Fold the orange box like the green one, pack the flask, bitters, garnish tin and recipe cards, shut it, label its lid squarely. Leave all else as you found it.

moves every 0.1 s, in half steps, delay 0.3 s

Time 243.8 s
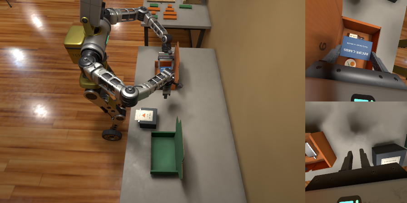C557 R524748416500600500497500400022e474677366 L527754478500587451400500500087e482694560

L500536500e499514492
L500518500
hold
hold
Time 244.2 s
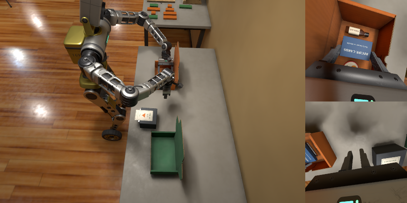C557 R524748416500600500497500400022e474677366 L527768478500587450400500501087e482700557

hold
L500498500500500500510
hold
hold
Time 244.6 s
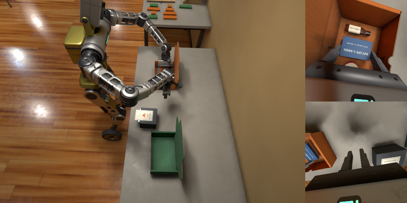C557 R524748416500600500497500400022e474677366 L527769478500587450400500501087e482700557

hold
L500498500
L500478500
L500454500
L500426502
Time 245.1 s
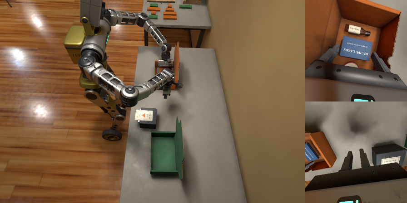C557 R524748416500600500497500400022e474677366 L527769478500587450400500501097e482700557

L500414500
L500442500
L500480500
hold
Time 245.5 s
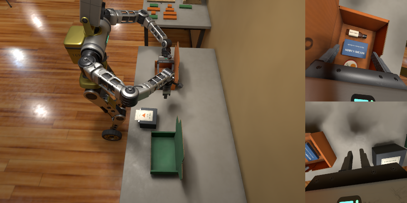C557 R524748416500600500497500400022e474677366 L527755478500587450400501501097e482694560

L500500498
R502496502502494500503 L498492500500496502460
R517480510508464497500 L497450510510468514460e505460507
R533460521515434494500 L497404520521438523460e509424509
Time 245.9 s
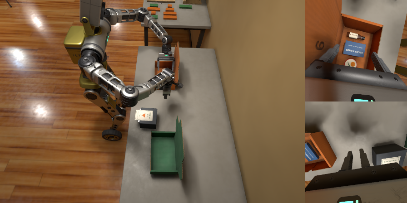C557 R524748416500600500497500400022e474677366 L527752478500587450400500501097e482692561

R541450528518418490500 L494382525524422528460e510414503
R541450528518414490500e505496505 L494380527526420530500e509414493
R541450528518414488500e512496516 L496382526526420530500e511416479
R541452528518414486500e515496520 L503386521526420528500e510422469
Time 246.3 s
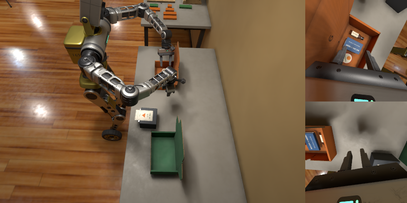C557 R529742419502600508529507405025e474676367 L526739481504591460405491471042e483684562

R541450528519414480500e515496522 L528400518525418524500e515432452
R539452528517418478500 L553416511524418517500e520438430
R535458525515428480500 L570438506523426511500
R529466524512440484500 L579456501521434507500
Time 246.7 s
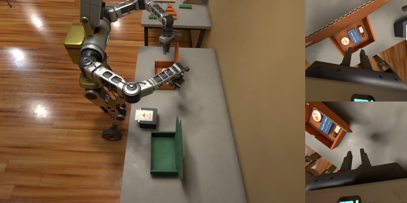C557 R538731425501597523581512442025e477675370 L527714486502598480441485420025e485667558

R523480525512452486500 L571470500518446504500
R513510536507470491500 L540484500510470501500
R504538543503486496500
R500552540 L504500503
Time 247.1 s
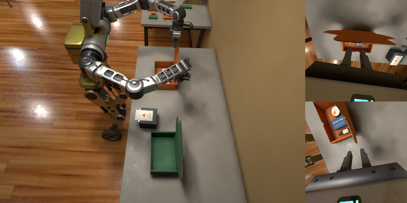C557 R545723431500594535600502493025e482675377 L543701487500600498496498400025e490656536

R500550526 L502500502500500500500
R501530510
L500502498
hold
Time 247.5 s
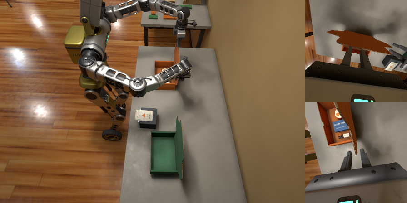C557 R546731438499593536600501500025e484679381 L545700487500600500500500400025e491655534

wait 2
R500500500500500500496
hold
R500500500500500500496
R500500500500500500496
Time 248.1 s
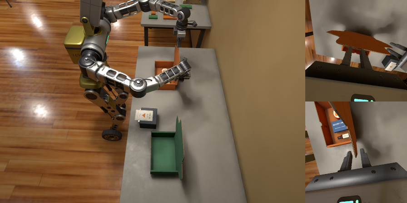C557 R546733439500593536600501500025e484681382 L545700487500600500500500400025e491656533

R500500500500500500496
R500500500500500500496
R500500500500500500496
R500500500500500500497
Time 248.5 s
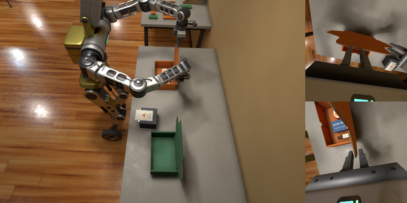C557 R546733439500593536600501500016e484681382 L545700487500600500500500400025e491656533

R500500500500500500497
hold
R500500500500500500497
hold
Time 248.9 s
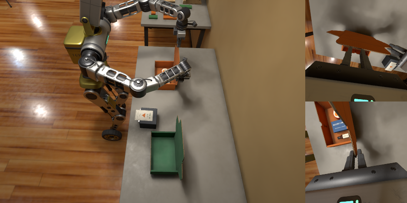C557 R546733439500593536600501500010e484681382 L545700487500600500500500400025e491656533

hold
L506508501
L512520500
L510524499
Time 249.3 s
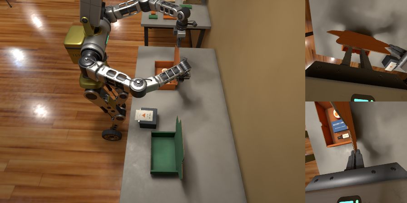C557 R546733439499593536600501500002e484681382 L545700487500600500500500400025e491656533

L502518500
L492512501
L482510501
L469514502
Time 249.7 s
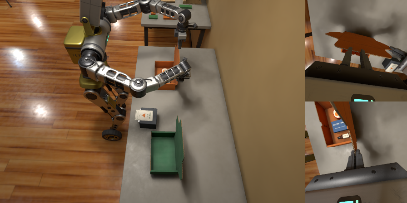C557 R546733439499593536600501500002e484681382 L547704487500600500500500400025e491658533

L460520500e493498537
L453532502e492502539
L449544501e492508539
L453558502
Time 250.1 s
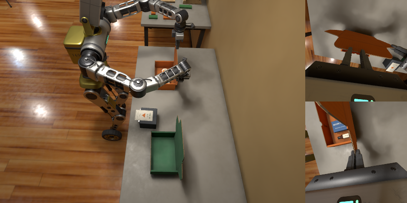C557 R545733439500593536600500500002e484681382 L541704487501600500500500400025e490657538

L462566501
L476568501
L492568501
L510564499
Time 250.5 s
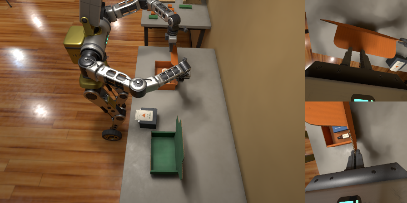C557 R546733439500593536600501499002e484681382 L531714487500600500500500400025e489659546

L524558499
L504520503
L467468505500504498500
L445452529494526497500e473474561
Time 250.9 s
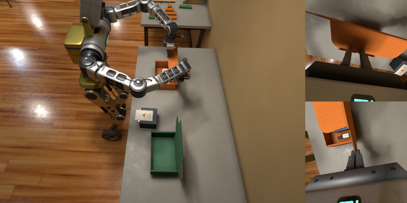C557 R546733439500593536600501499002e484681382 L531725487500600500499500400025e490664547

L445470563488554496500e457488593
L460490587484572496500e442512611
L477498592481582493500e437522602
L506502586481586489500
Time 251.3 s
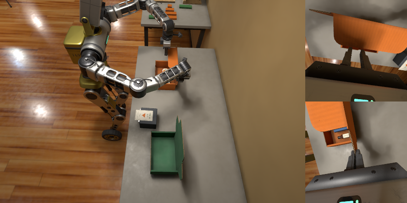C557 R546733439500593536600500500002e484681382 L523720494501600496480496402025e485663558

L538502578482584485500
L565504570484582484500
L580504566485580480500
L584506560483580479500
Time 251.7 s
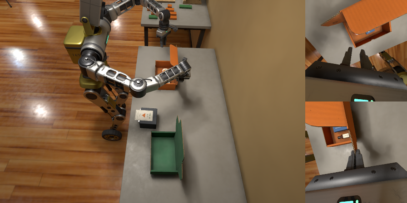C557 R546733439500593536600500500002e484681382 L524720512502598481427488433025e474668575

L585506558483578479500
L566516533486562482500e531514466
L534534491493534489500e526514471
L511550463e515520480
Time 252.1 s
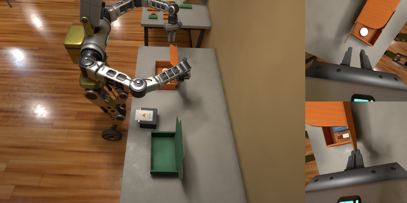C557 R546733439500593536600501500002e484681382 L542721525500594467401495485025e476674573

L501556464e510520487
L499544478e503516494
L499522490
hold
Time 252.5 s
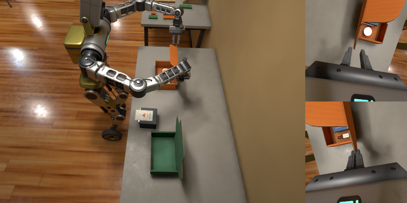C557 R546733439500593536600501500002e484681382 L546729522499593464400499500025e479676569

hold
hold
L500500500500500500475
hold
hold
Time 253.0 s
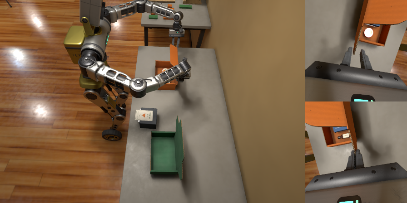C557 R546733439500593536600501500002e484681382 L546733520500593464400500500025e480679568

hold
R494500501500516500500e494488485 L492500499500484500500
R479500503500546500500 L478500497500456500500
R469500508500566500500 L469500494500436500500
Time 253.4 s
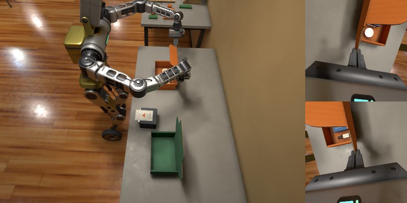C557 R546733439500593536600501500002e484681382 L546733520500593464400500500002e480679568

R466500511500572500500 L467500489500428500500
R469500516500572502500 L470500484500426502500
R471500520500574502500 L471500480500428502500e483482518
R474500525500574502500 L473500476500428502500
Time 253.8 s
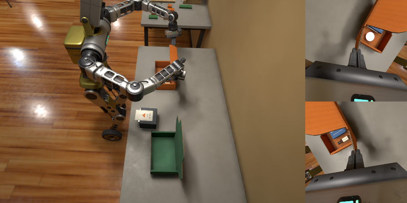C557 R541733440513593534594500465002e480678375 L541733519512593466406500466002e474678575

R478500527500572502500 L478500473500428502500
R482500530500572502500 L482500471500428502500
R485500532500574502500 L486500468500428502500
R489500535500574502500e530488559 L491500466500426502500
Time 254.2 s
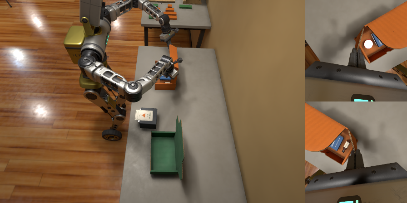C557 R535733444528593522562500422002e478675372 L535733515528593477437500422002e470675579

R493500535500572500500e529486565 L495500465500426502500
R490506527501556492500 L489506474499444492500
R478514513501528476500 L477516489499474478500e502506498
R467522502501506464500e498504498 L468524498499494465500e485514518
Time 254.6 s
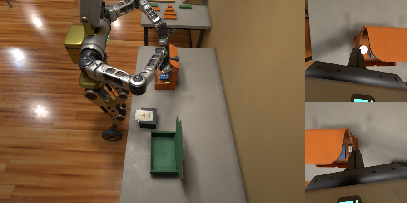C557 R532733452536593502506500400002e485672385 L532733507536593498493500400002e478674571

R466528499501500462500e496522485 L465528501499498462500
R470530498501500462500 L467532502501498464500
R472534498499500462500 L472534500501500464500
R474536498499500462500 L474536500501500464500
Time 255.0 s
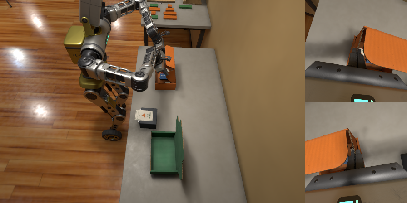C557 R527736454553585497494501400002e486672386 L528736506554584501504499400002e477675572

R476538501501500462500 L478538501501500464500
R482530499502500472500 L484530500500500472500
R492516501500500488500
hold
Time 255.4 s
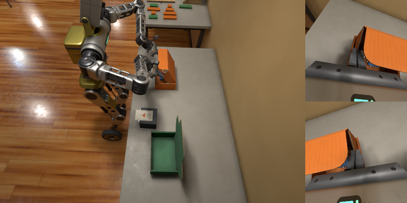C557 R521744454578562498495503400003e486684388 L521744506579562501504497400002e474688574

R500502500
hold
L487508504502502502540e497496504
L464520513505506505540e488498512
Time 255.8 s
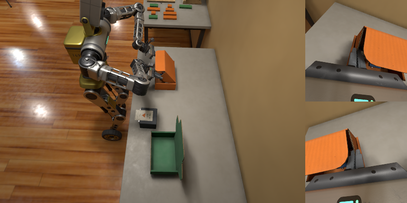C557 R520746454582557498496503400002e486687389 L520746506582557501503497400002e474691573

L459520537506508513540e466486538
L476506573505506523530e434460569
L497488580505506535500e430434569
L507476553510512546500
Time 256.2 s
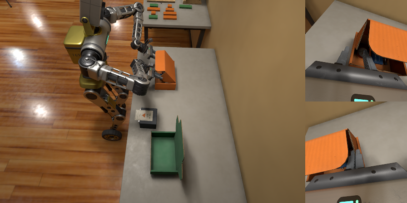C557 R520746454582557498496503400002e486686389 L515748508581559500500499400042e473691575

L512470528513518552500
L514464518515526555500
L515452508517540555500
L514442498519552555500
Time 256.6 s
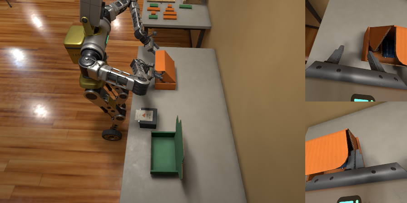C557 R520746454582557498496503400002e486686389 L515745522557582499490506401072e460676587

L516432486519566551500
L515426478517580549500
L510436455512586542500
L506458426505584533500
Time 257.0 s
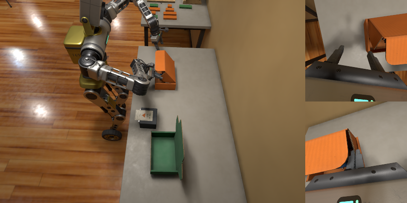C557 R520746454582557498496503400002e486686389 L518734523526597498459509409072e464667584

L504482402500580526500e569492411
L504498387497578522500e566500400
L502508385493570521500e559512397
L501518389493560523500e551526392
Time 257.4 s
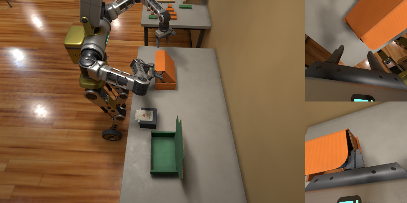C557 R520746454582557498496503400002e486686389 L521722511497600498414496450072e476661571

L503536406494540529500e544542389
L503554424497518538500e534558388
L503546452498504530500e517544420
L503522480e504522468
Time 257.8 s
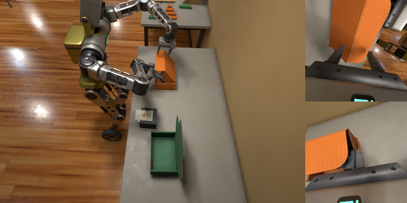C557 R519746454582557498496503400002e486686389 L521726485475597501403475498072e491665542

Le500506498
hold
R500500500502500500512
R485510494500498502500 L500502502
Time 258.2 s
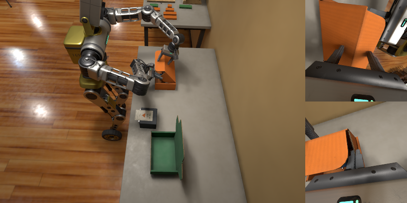C557 R519746454582557498496502400002e486687389 L521732478462593500407462501072e494672531

R462522485495492505500e495502489
R462518454494492513500e486482456
R483502421499496524500e464462410
R518502426509494538500e443462385 L498504502501500496500
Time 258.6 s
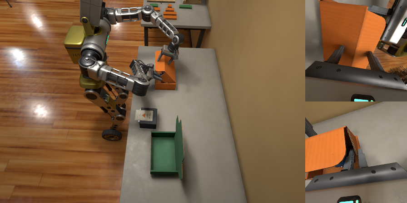C557 R516748452581559499498501400014e485687388 L521732478462593500407462501072e494672531

R551510457523486550500e434480396 L492508501501500492500
R567512481531480553500e449482430 L490512501500500488500
R566508491532482549500e474482466 L490512501500500488500
R563506497528484542500e497496495 L490512501499500490500
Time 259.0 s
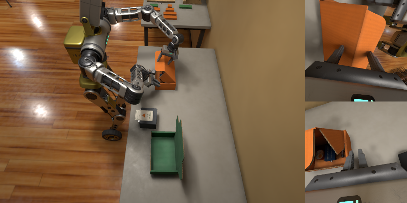C557 R516750439567574505502505400014e479682373 L521732478464593500407464501072e494671532

R561506498527484540500e505524509 L492510501501500492500
R560512504525488536500e520538529 L492510501501500492500
R559524514524492532500 L492512501499500490500
R563528523522494529500 L490512501499500490500
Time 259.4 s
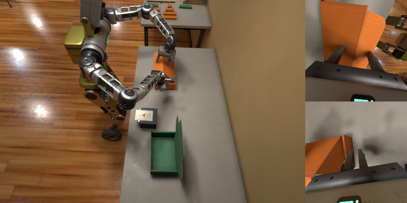C557 R531751437536588530509529405014e472679364 L519735478473596500404473501072e493670536

R557526524521496525500 L492512501499500492500
R547522525515498520500 L492512501501500492500
R539520526512498516500 L494512501501500492500
R537520527512498514500 L494510501499500492500
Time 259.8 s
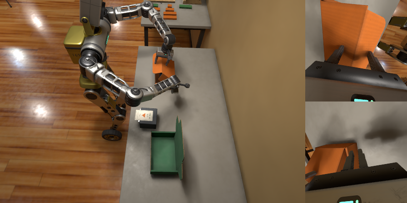C557 R545757441510587549504549413014e480691378 L517737478481598500402481501072e492669540

R523522550511500510500 L492514501499498490500
R502526583507500505500 L490518501500500488500e497490510
R487524593 L496520499501500482500
R479518580502502498500 L506522501501500476500
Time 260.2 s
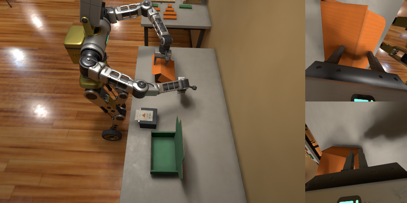C557 R552761449500582557500557418014e486697396 L515739479488599500401488500072e492669542

R481512550 L514524500499500478500
R491506519 L520524499498500484500
L524524499
L528526500500500500500
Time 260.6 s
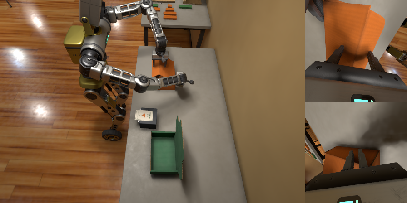C557 R549765465500581559500559419014e486700403 L515743479502600500400502501072e491667543

L522526501501500496500
L508524501502500486500
L498524502501500476500
L496528501500500472500
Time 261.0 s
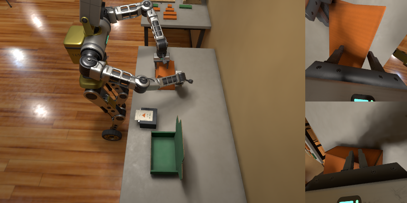C557 R548765466501581559500559419014e486700403 L520748478507600500400507501072e492670542

L494524501499500490500
L492514501501500522500
L488510500500500544500
L486512500499500548500e505524480
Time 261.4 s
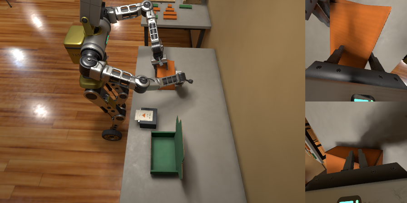C557 R548765466501581559500559419014e486700403 L519753478523597500403523501073e492670543

R510500499 L488518500499500538500
R524500499 L490522501501500522500
R524500501 L492526501
L492528501499498504507
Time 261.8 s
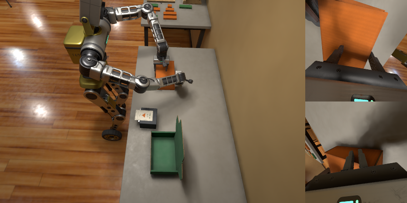C557 R549765466501581559500559419014e486700404 L517754478496600500400496501075e492674540

L494524499
hold
hold
hold
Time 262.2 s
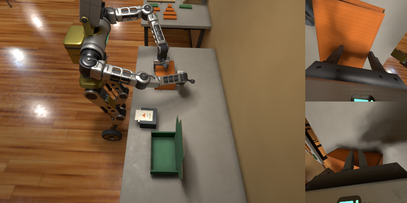C557 R552765466501581559500559419014e487700409 L517756478496600500400496501075e492676540

L496504499500500502500
hold
hold
R501476464496500501530 L499466504500496502464
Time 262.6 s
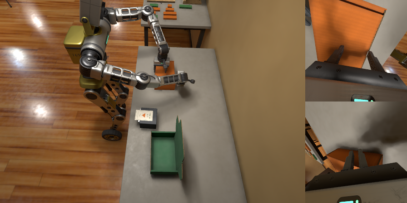C557 R552765466501581559500559419014e487700409 L517757478494600500400494500072e492676540

R502452428492500501500e503462424 L502434512500488502500
R494442410492504499500 L514436530501462496500e489458535
R481452419496508497500 L522462547501440494500e486468540
R463466430503516496500 L525480554501432494500e484478544
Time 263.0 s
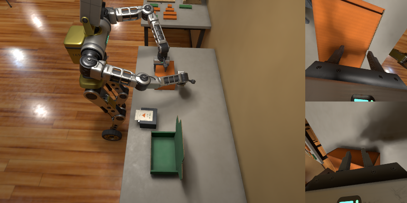C557 R552762461500582557499557418044e487699406 L517753479494600500400494498055e492675541

R448482440507522495500 L523486552501436492500e485484538
R435486442511526493500 L523486552501434492500e482486540
R424484437513530494500 L526484558499426492500e480486542
R417482432513534492500 L531482565497420492500e478488543
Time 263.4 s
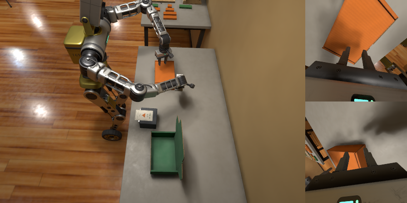C557 R545752443510582556492557418044e479690376 L522745490500600499412499452036e489667551

R413482429515534492500 L531482567495418489500e473488547
R413482429515534492500 L531482567493416489500e474488543
R415484428515534492500 L531482567493416489500e475486537
R415486428515534492500 L526484556495430491500
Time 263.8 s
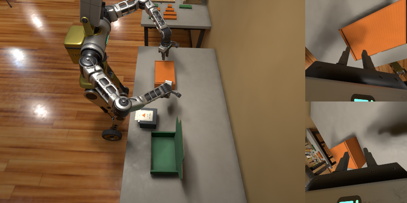C557 R530749430527577559478564426044e464687358 L527742502506600499446502416036e485665558

R413490427519532493500 L514492532497462495500
R422492435521526493500
R440496451517518494500
R458500466513512496500 L500500498
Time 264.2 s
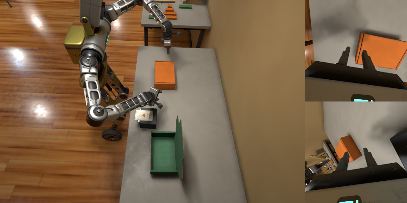C557 R509746412549566558465575444044e430681340 L533738515514599500499500400036e480663567

R464500471510510497500
R464500467510510497500 L500500500500500500500
R457500460515512496500e422506507 Le500498500
R448500454519516495500e392526519
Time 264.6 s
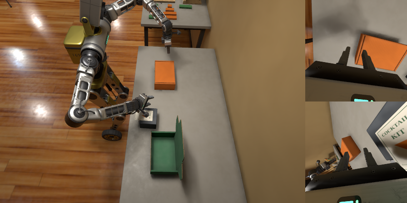C557 R500745404557558558462581456044e417678339 L533738515514599500499500400036e480663567

R436498451523518491500
R425500445525520491500e357554557
R418500434527522492500e351564584
R413500429529522492500e365560600
